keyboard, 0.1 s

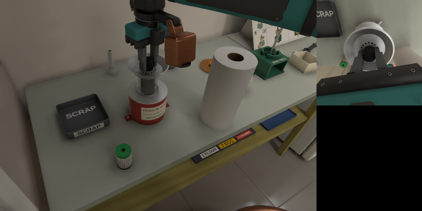R -12 347 522, 1 100 0, 76 -1 65, 27. Camera 541, 3 70 71, 100 -5 0

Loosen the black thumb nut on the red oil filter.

> z15
